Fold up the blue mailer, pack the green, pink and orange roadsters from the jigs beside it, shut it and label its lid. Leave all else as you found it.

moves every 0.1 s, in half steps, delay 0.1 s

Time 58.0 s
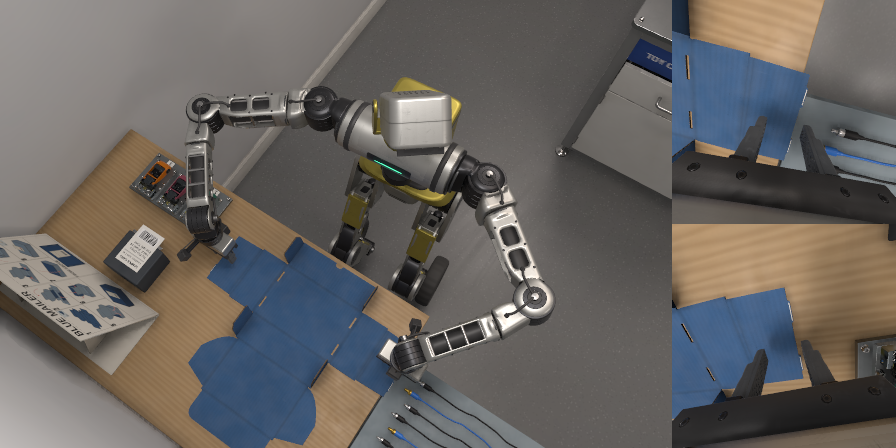C567 R419896397509599494417511555045e412838473 L531896323491599506583511445045e602829345

hold
hold
R502500498
hold
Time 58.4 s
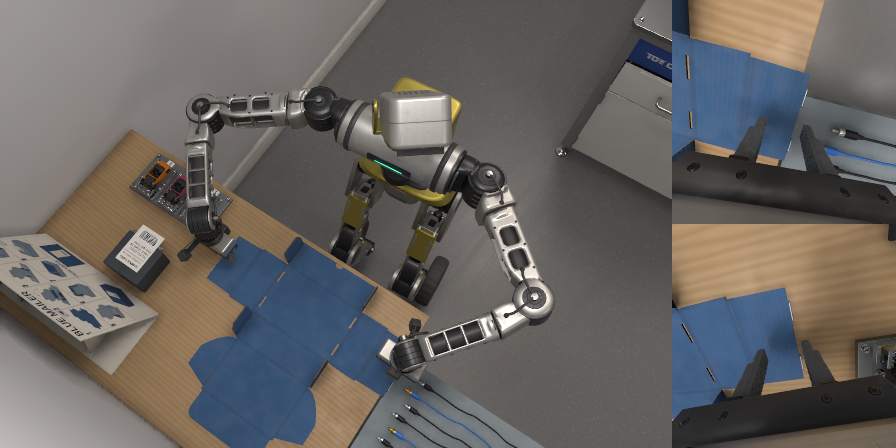C567 R419896397509599494417511555045e412838472 L531896323492599506583510445045e602829345

hold
hold
R500520502 L500520502
R501538504 L500538502
R502538502 L498538502
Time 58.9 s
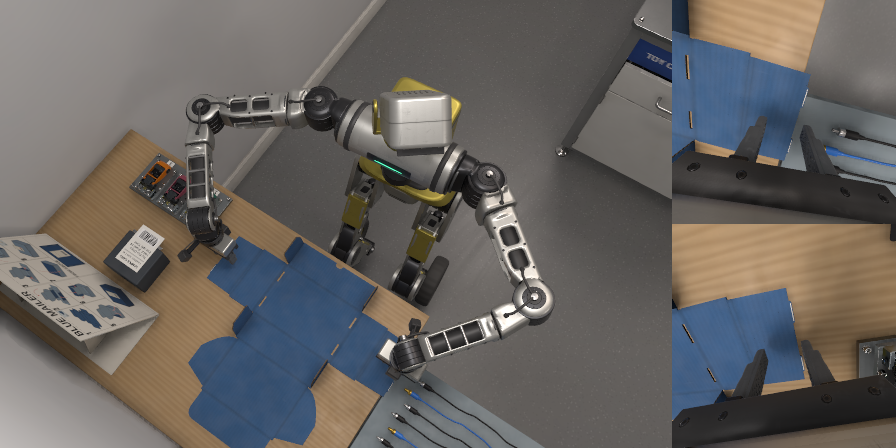C567 R419899397509599494417510555045e412840472 L531899323492599506583510445045e602831345

R504524497 L496524503
R511512492 L489512508
R518504488 L482504514
R520494488 L480492514
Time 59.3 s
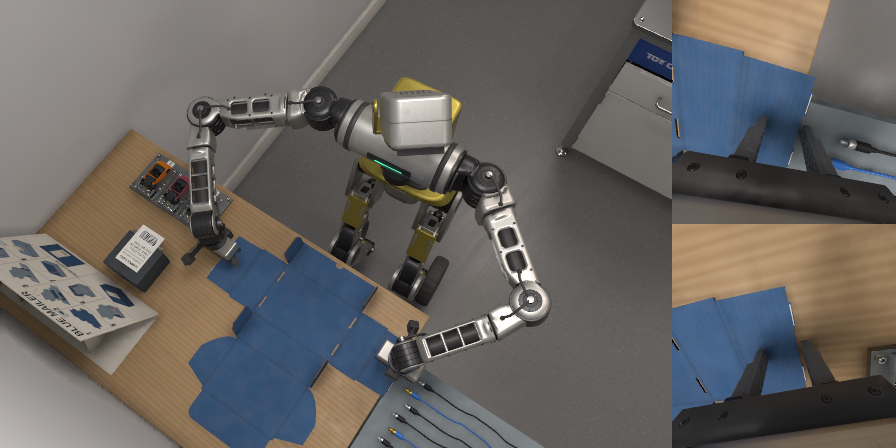C567 R420903397508600494417510556046e412841472 L530903324492600505583510445046e601832345

R518480488e499486492 L486478511
R522460486e499480492 L480460514
R529448482497498496507e499484486 L475450519
R538448475 L464448525
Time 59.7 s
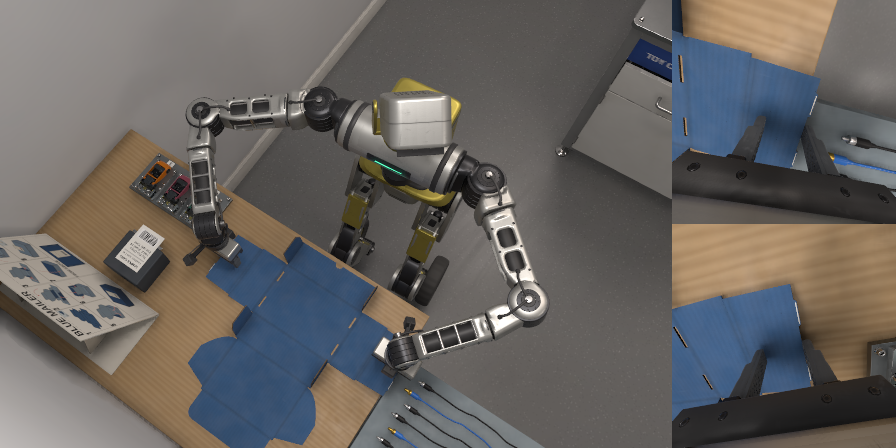C567 R421899396506600496418508556049e412838470 L529899325494600505583508446048e599830344

R547454469 L455454531503502506506
R556464463 L444464537
R562478460 L439478542
R562498460 L439498542e458492496
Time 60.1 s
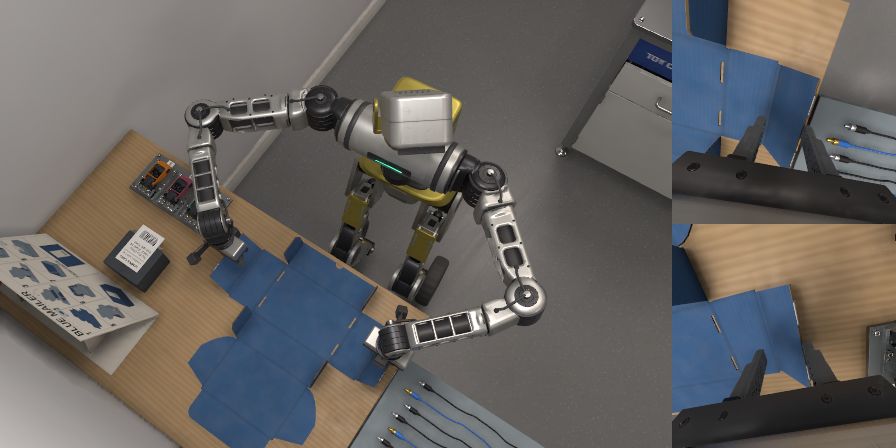C567 R427887392505600496418507556048e412835465 L522887329494600504584507445047e595826344

R558516463 L442516539
R554530463 L446530537505502503510
R551542466 L451542532
R544552472 L458556526504500501490
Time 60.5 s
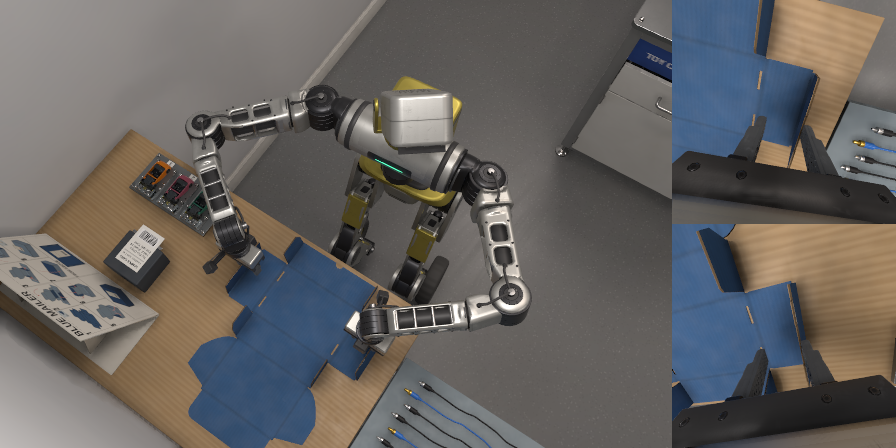C567 R439884384507600494417509555044e414835455 L510884337492600504583509445055e586823343

R525556483502500498497 L475560517502500500486
R481534510505500503500 L520542486499500494500
R446494537504500509500 L558498463495500493500
R432492547506500511500 L571492454492500489500
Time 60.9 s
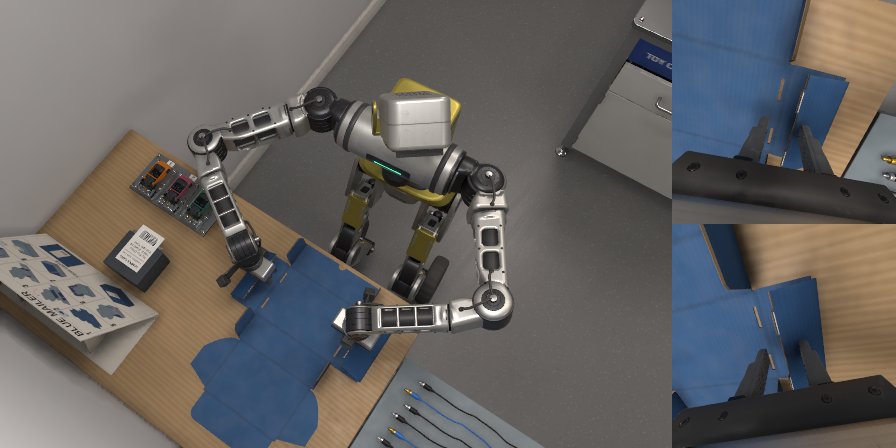C567 R441892382505600497417506555041e414837454 L508892338495600504583506445039e584826343

R442506539506500509500 L558506461494500491500
R467508520 L532508478497500494500
R489504508
L500500500
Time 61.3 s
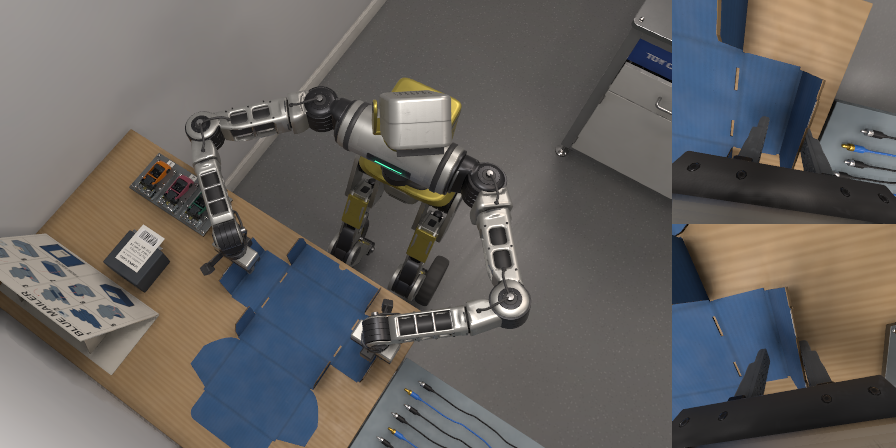C567 R432892389500600499417501556041e413837459 L518892332500600500583500445040e589826343

R500500500502500500460 L498502500500500500460
hold
L500500500
hold
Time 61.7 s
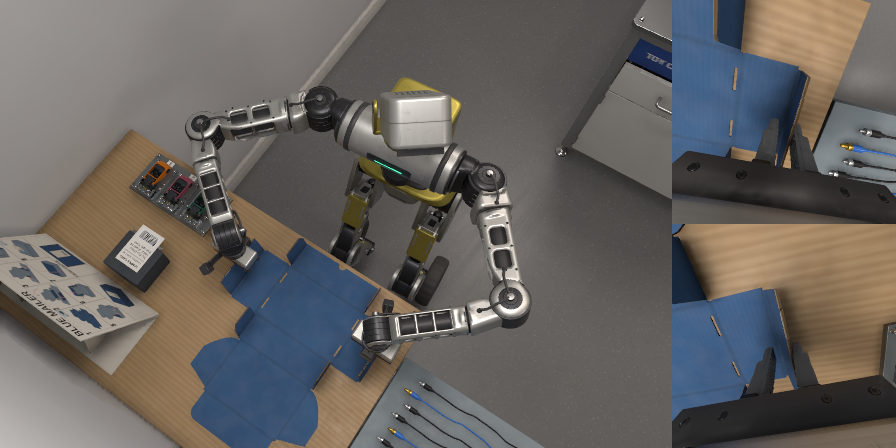C567 R432892389500600500417500556003e413837459 L518892332500600500583500445002e589826343

hold
hold
R505490495500498502500 L494490503498500498500
R511478492501498504500 L489478506497500496500
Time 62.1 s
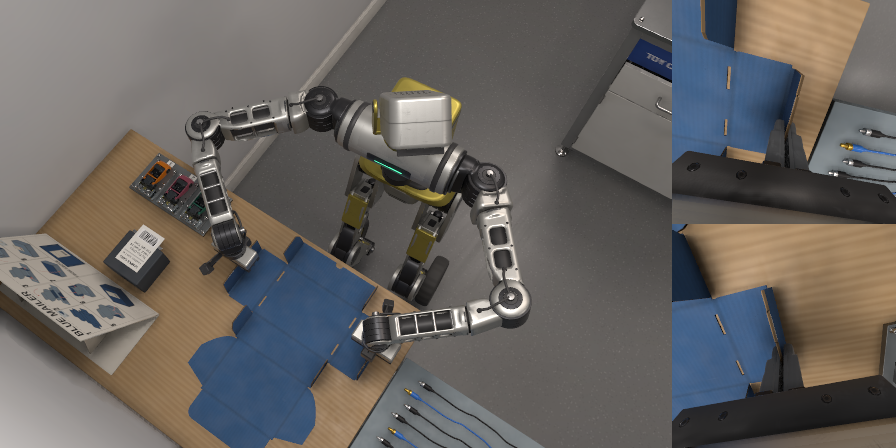C567 R432892389500600501417500556002e413837458 L518892332500600500583500445002e588825343

R515468491501500506500 L485468509497500496500
R516462489501500504500 L482462512497500496500e478476502
R520458486501498504500 L478458514497500496500e476468504
R525458483501498504500 L475458517497500496500e472472505
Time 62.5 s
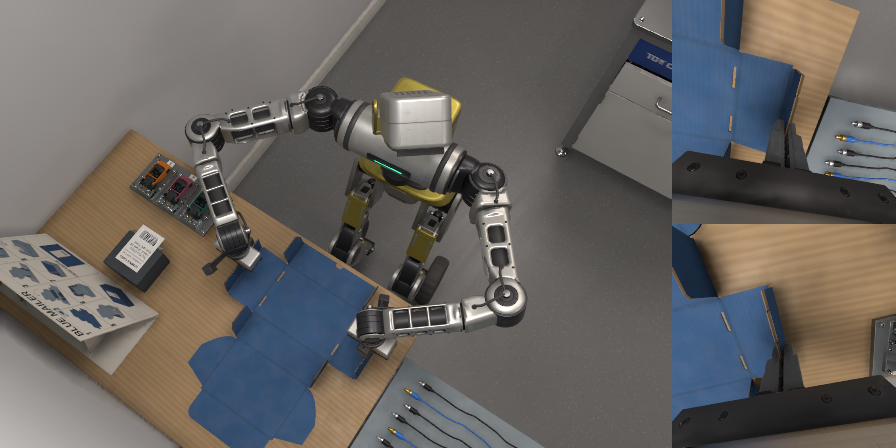C567 R433886388495600504417493556002e414834454 L517886332506600496583493445002e585822343

R531460480503498504500 L469460520497500496500
R534462477503498506500 L466462523497500496500
R536468475501498506500e517474458 L462466525497500496500
R534474477501500504500e517470462 L464474523497500496500
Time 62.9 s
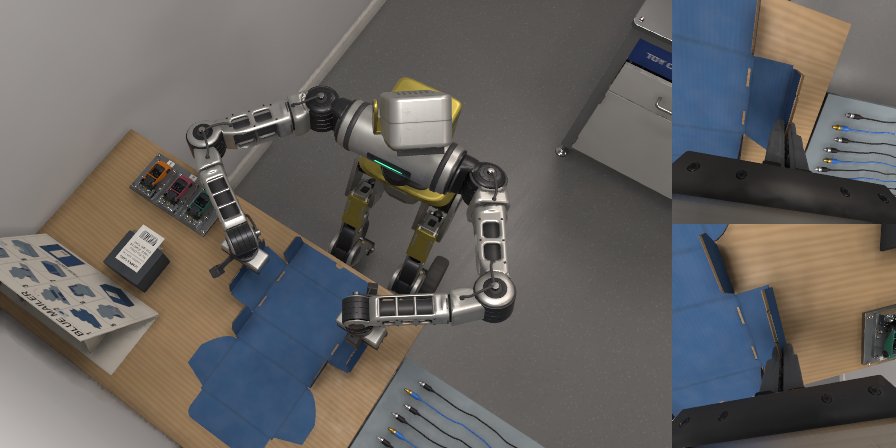C567 R439876384488599508418486555002e417828444 L511876337512599492582486445002e575815345

R523484483e510478480 L476486515
R509494492498498500500 L491496506
R504500497
hold
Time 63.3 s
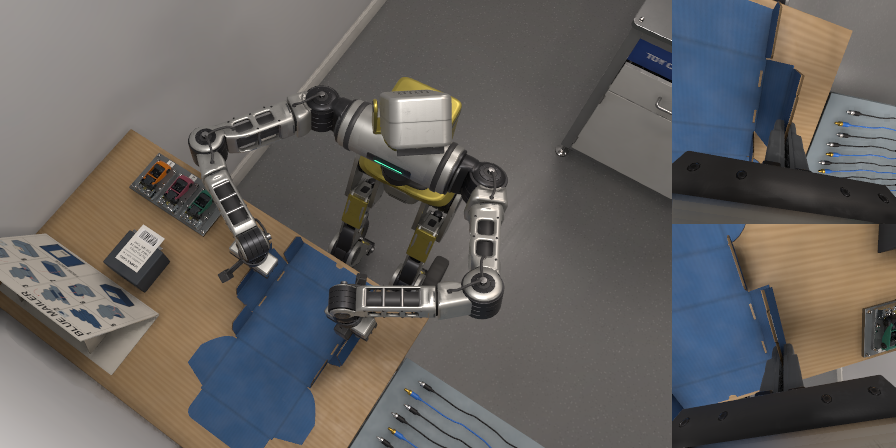C567 R443873382487599509418484555002e419825441 L507873339514599491582484445002e572814346

R502500500498500498540 L496500501500500500540
R502500500498500498540 L496502501500500500540
R500502500498498500539 L498502500500500502540
L500500500500500502518
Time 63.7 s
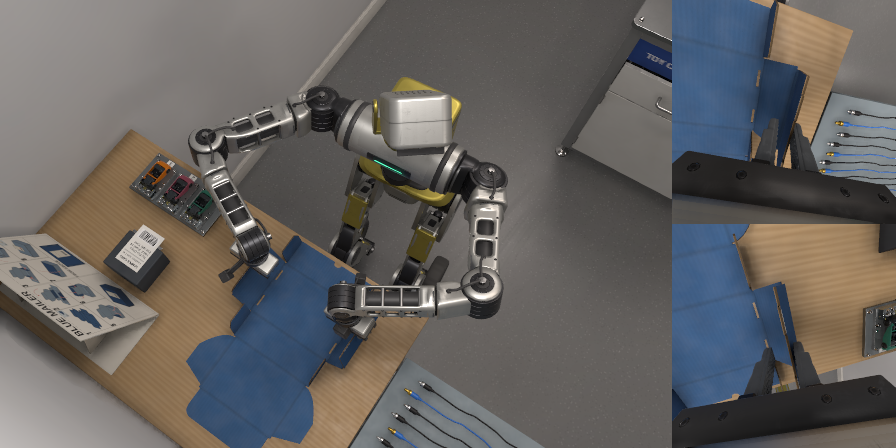C567 R443873382487599509418484555041e419826441 L507874339514599491582483445032e571814346

R500500500500500500500
hold
R502496500497506496540 L496498503502500502540
R517480505487534486540 L479482516511500514540
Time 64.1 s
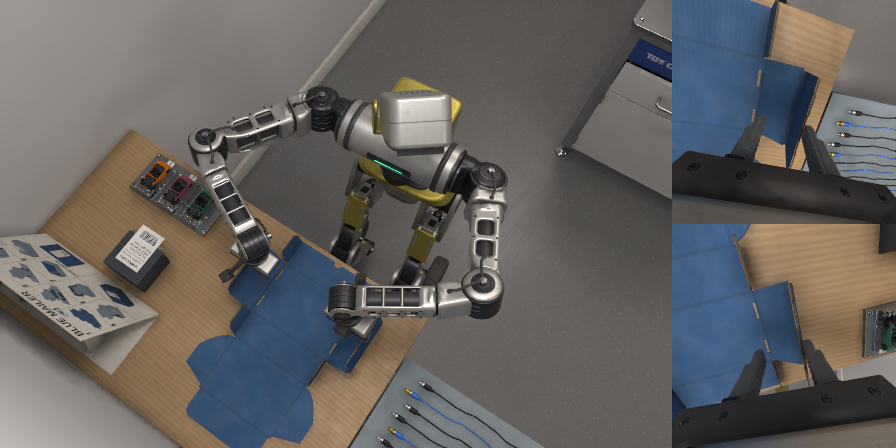C567 R443874382487599509418484555050e419826441 L507873339513599491582484445050e572814346

R533466514479566477513 L458470528517500525528
R552478527483584485500 L446484537514500520500
R566502537493592493500 L442510539
R573516541500594498500 L440524540
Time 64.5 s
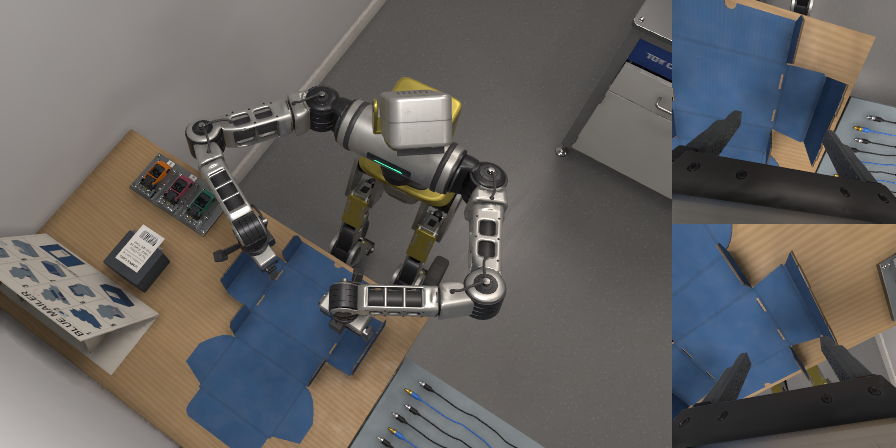C567 R452869385499600500452500588093e416826447 L498870345500600500583500444108e568815346

R571518544502594500500e502490498 L444528537
R557526544500586500500e500494502 L453548531
R537538546500578500500 L466574523
R519550545500570498500 L475600517
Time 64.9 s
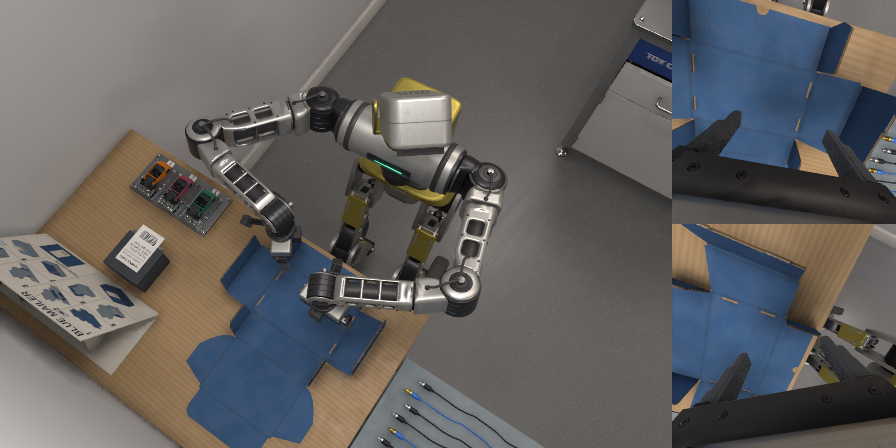C567 R464873394499600500509501600093e416825447 L488877352501600500583500444108e559818348

R508550541500560498500 L484608511
R501532526502536500500 L493572505
R500512510502514500500
hold
